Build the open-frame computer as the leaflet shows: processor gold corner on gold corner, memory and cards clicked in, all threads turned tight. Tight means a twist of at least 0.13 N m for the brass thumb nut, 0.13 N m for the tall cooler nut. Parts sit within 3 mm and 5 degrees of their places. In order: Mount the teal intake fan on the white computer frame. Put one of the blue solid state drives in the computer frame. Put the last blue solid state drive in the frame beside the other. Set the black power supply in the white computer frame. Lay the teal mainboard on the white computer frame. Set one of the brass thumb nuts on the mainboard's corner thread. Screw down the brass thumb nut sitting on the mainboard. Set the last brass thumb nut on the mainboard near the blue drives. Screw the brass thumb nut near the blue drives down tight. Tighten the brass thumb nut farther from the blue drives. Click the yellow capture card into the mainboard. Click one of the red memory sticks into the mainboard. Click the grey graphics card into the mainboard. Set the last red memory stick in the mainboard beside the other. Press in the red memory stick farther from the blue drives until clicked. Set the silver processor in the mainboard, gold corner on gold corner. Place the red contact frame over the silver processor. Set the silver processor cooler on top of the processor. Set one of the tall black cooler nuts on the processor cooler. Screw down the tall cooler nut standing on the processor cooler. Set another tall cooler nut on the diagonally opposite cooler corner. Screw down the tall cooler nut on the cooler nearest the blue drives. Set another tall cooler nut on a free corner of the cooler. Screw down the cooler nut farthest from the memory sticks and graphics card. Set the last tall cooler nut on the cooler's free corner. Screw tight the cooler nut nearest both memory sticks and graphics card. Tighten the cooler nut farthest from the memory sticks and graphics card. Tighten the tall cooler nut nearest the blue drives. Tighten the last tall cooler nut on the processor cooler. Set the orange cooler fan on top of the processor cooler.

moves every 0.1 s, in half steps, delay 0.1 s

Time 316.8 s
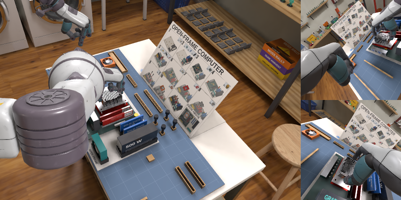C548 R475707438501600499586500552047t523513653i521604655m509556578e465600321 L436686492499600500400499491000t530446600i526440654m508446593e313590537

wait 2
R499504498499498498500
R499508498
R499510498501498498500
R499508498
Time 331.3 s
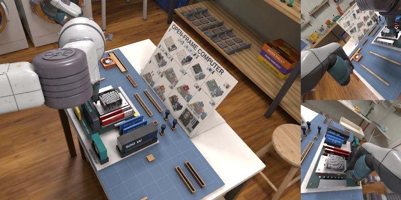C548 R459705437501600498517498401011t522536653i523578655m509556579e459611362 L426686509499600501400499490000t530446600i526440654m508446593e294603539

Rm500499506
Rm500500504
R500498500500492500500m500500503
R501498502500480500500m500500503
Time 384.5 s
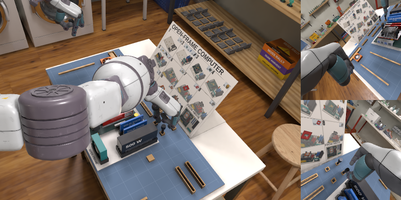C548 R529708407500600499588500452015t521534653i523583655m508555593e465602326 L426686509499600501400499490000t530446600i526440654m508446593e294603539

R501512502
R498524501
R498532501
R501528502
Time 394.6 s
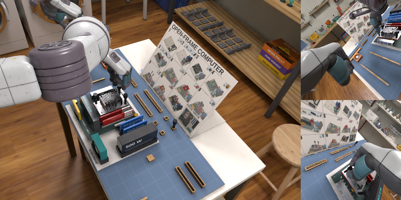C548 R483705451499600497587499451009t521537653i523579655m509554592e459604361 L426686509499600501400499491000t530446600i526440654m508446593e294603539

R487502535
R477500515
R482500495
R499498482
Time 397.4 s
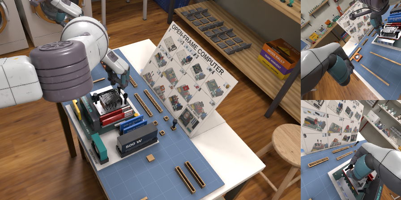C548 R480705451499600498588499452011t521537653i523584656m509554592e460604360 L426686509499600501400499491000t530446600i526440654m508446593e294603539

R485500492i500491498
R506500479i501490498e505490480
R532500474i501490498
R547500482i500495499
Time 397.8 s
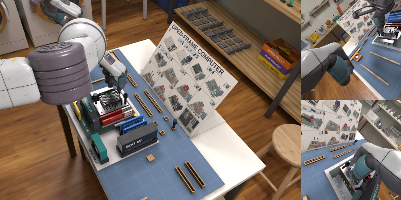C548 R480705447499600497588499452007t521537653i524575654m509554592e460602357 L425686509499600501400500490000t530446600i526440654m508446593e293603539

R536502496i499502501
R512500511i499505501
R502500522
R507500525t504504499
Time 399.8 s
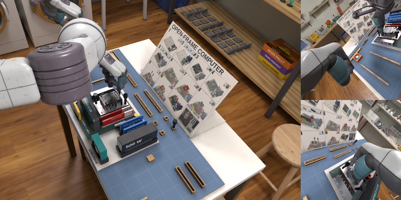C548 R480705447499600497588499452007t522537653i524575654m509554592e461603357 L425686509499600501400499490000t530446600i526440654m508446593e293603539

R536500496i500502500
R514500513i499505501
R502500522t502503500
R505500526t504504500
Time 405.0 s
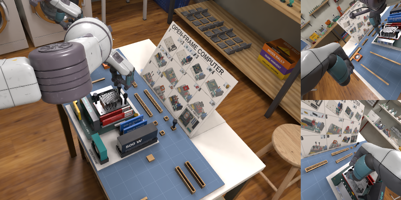C548 R487705451499600497588500452014t522532655i523579655m509554592e460605360 L425686509499600501400499490000t530446600i526440654m508446593e293603539

R490500524t502510498
R468500526t500508498
R451500517t498501499
R465500500t497497500
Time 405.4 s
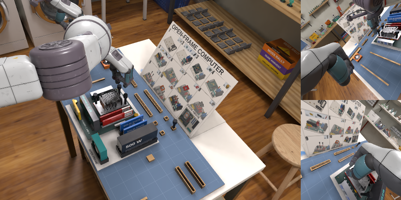C548 R481705455499600497588500452005t524542652i523579655m509554592e459605364 L426686509499600501400499491000t530446600i526440654m508446593e294603539

R492500488t498496501
R500502477i500495499
R492500471i499495499e505492482
R481500476i499494499e504490484
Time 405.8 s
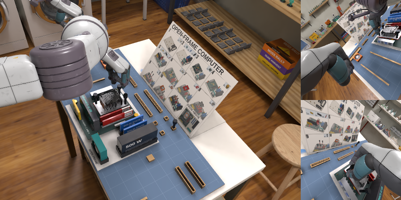C548 R481705453499600497588499452010t522538653i524583656m509554592e459605363 L426686509499600501400499490000t530446600i526440654m508446593e293603539

R471500492i499492498e501494496
R483500492i500491498
R506500479i501490498
R532500474i501490498
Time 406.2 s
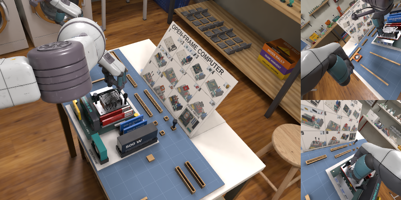C548 R478705448499600497588499452008t522537653i523578655m509554592e460603359 L425686509499600501400499490000t530446600i526440654m508446593e293603539

R547502482
R537500498i500502501
R514500511i499505501
R504502520
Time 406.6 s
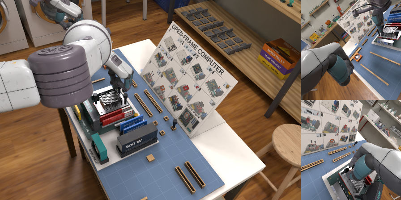C548 R485705447499600497588500452011t519533654i524575654m509554592e461603356 L426686509499600501400499490000t530446600i526440654m508446593e293603539

R507502523t504505499
R516500518t504506499
R524500510t505507498
R514500513t504509498
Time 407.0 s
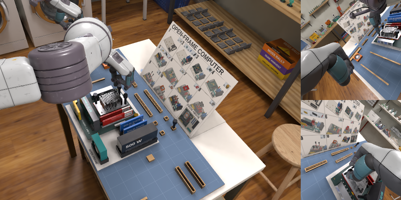C548 R486705451499600497588500452014t520532654i523578655m509554592e460604360 L425686509499600501400499490000t530446600i526440654m508446593e293603539

R492500523t502511498
R468500526t500509498
R451500517t499501500
R463500501t498497501
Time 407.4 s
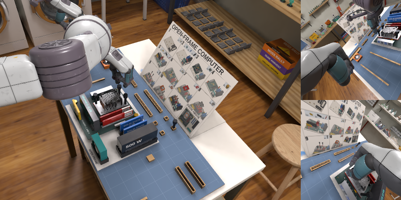C548 R481705455499600497588500452004t523542652i523579655m509554592e458605364 L426686509499600501400499491000t530446600i526440654m508446593e294603539

R492500488t498495501
R500502477
R492502471i499495499
R479500477i500494499
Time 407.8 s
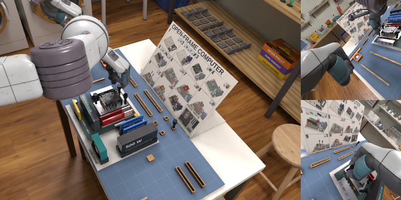C548 R481705453499600497588499452011t522538653i523583656m509554592e459604363 L426686509499600501400499490000t530446600i526440654m508446593e293603539

R471500492i500492498
R483500492i501491498
R506500479i501490498
R518500476i501490498
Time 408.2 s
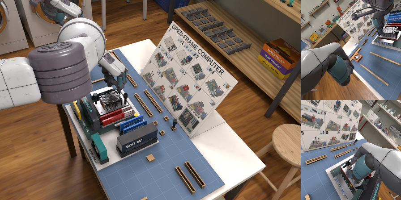C548 R478705448499600497588499452008t522537653i523578655m509554592e460603358 L425686509499600501400499490000t530446600i526440654m508446593e293603539

hold
Ri500502500
R500500500i499505501
hold
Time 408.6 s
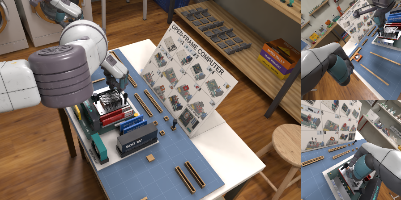C548 R480705447499600497588500452007t521537653i524576654m509554592e461603357 L426686509499600501400499490000t530446600i526440654m508446593e293603539

R515500500
R536500496
R534500501
R514502511
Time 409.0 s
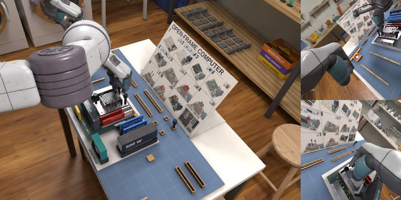C548 R484705446499600497588500452011t520535653i523578655m509554593e461603356 L426686509499600501400499490000t530446600i526440654m508446593e293603539

R502502520t502504500
R507500525t505505500
R516500520
R524500510t506507499
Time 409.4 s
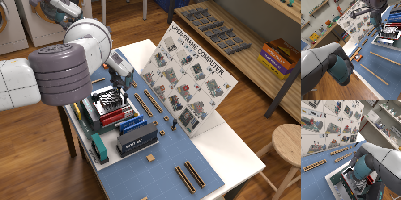C548 R485705450499600497588500452013t518532654i523578655m509554592e460604359 L425686509499600501400499490000t530446600i526440654m508446593e293603539

R514500513t504509498
R490500524t502510498
R466500527t500508498e491496526
R451498517t498500500e493492519
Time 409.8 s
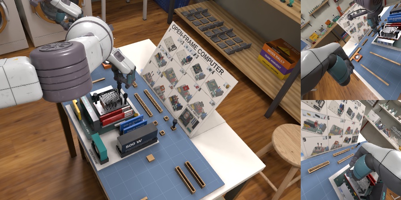C548 R484705455499600497588500452004t524541652i523578655m509554593e459605364 L426686509499600501400499491000t530446600i526440654m508446593e294603539

R465498500t497497501
R492500488t498496501
R499502475
R491502469i499496499
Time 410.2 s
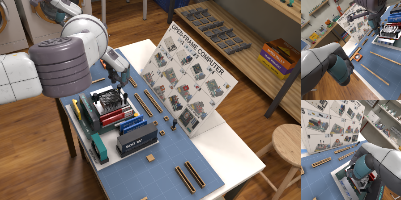C548 R481705455500600498588499452008t522539653i524581655m509554592e459604364 L426686509499600501400499490000t530446600i526440654m508446593e293603539

R479500477i499495499
R471500492i500493499
R483500492i501492499
R506502479i501490498
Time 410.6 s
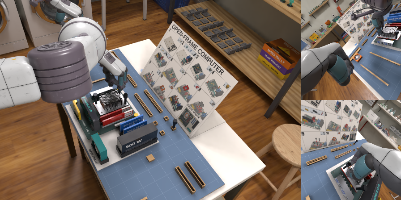C548 R478705449500600497588499452010t522538653i523583656m509554592e460603360 L426686508499600501400499491000t530446600i526440654m508446593e294603539

R532500474t500499500i501490498
R546500480
R537500498i500502500
R514502513i499505501
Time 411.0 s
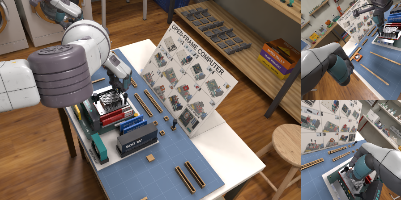C548 R485705446499600497588500452010t519533654i524574654m509554592e461603356 L426686509499600501400499490000t530446600i526440654m508446593e293603539

R502502520t502504500
R507502525t504505500
R516500520t505506499
R524500510t505508499
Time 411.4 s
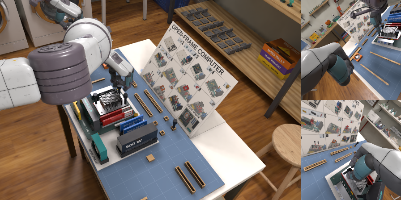C548 R485705450499600497588500452013t519532654i523578655m509554592e460604359 L425686509499600501400499490000t530446600i526440654m508446593e293603539

R514500511t504509498
R490500524t501510498
R466500527
R451500517t498500500
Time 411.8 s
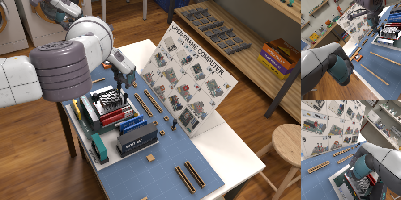C548 R484705455499600497588500452004t524541653i523579655m509554592e459605364 L426686509499600501400499491000t530446600i526440654m508446593e294603539

R465500500t498497501
R492500488t498496501
R499502475i500495499
R491500469i499495499
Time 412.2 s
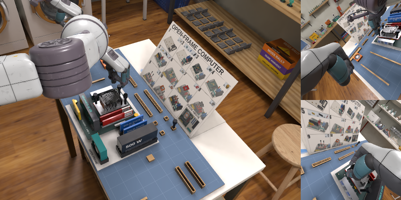C548 R481705454500600497588499452010t522538653i524583656m509554592e459604363 L426686509499600501400499490000t530446600i526440654m508446593e294603539

R479500477
R471500494i500492498
R484500494
R506500479i501490498
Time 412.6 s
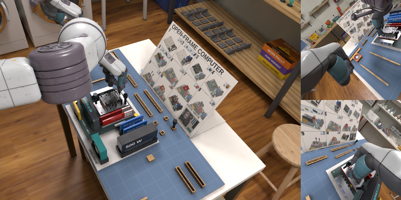C548 R477705449499600497588499452010t522538653i523583656m509554592e460604360 L426686508499600501400499491000t530446600i526440654m508446593e294603539

R532500474i501490498
R548500480
R537500498i500502500
R514500513i499504501
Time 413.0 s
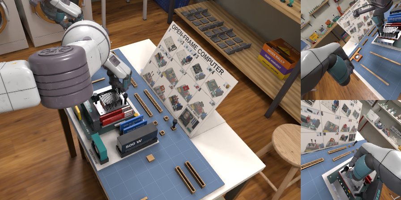C548 R484705446499600497588500452011t522533654i524574654m509554592e461604356 L426686509499600501400499490000t530446600i526440654m508446593e293603539

R504500520i499505501
R507500523t503506499
R516500518t504507498
R524500510t505508498
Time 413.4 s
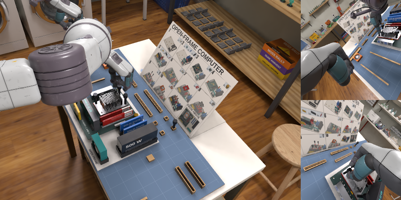C548 R485705450499600497588500452013t519533654i523579655m509554592e460604359 L425686509499600501400499490000t530446600i526440654m508446593e294603539

R516500512t504509498e496496514
R493500525t502511498
R468498526t500509498
R451500517t499501500
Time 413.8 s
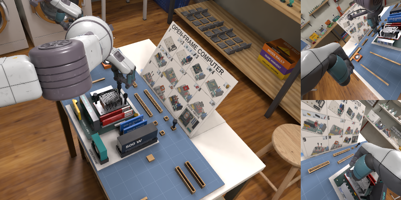C548 R485705454499600497588500452005t523541652i523579655m509554593e459605363 L426686509499600501400499491000t530446600i526440654m508446593e294603539

R465500500t498496501
R492500488
R499502475i500495499
R491502469i499495499
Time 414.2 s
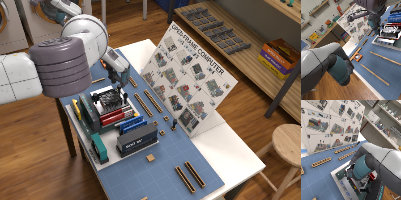C548 R481705454500600497588499452010t522538653i524583656m509554592e459604363 L426686509499600501400499490000t530446600i526440654m508446593e293603539

R479500477t500499500
R471500494i500492498
R484500494i501492498
R506502479i501490498
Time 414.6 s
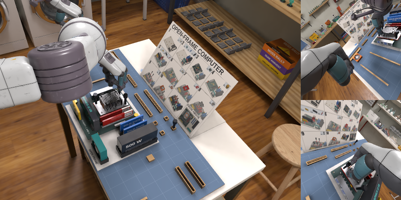C548 R478705449500600497587499452011t521537653i523583655m509554592e460603360 L426686508499600501400499491000t530446600i526440654m508446593e294603539

R532502474i501490498
R546500480i500494499
R537500498i500502500
R514500511i499505501
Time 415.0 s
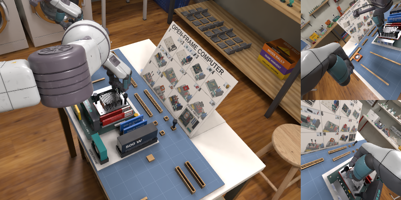C548 R484705447499600497588500452012t521532654i524574654m509554592e461603357 L426686509499600501400499490000t530446600i526440654m508446593e293603539

R504500520t500506499
R507500523t503507499
R516500518t504507499
R524500510t505508499
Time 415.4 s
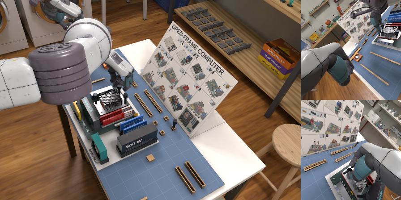C548 R485705451499600497588500452013t519533654i523578655m509554593e460604360 L425686509499600501400499490000t530446600i526440654m508446593e293603539

R517498508t504509499
R500494513t502511498
R491492513t500510498
R492494507
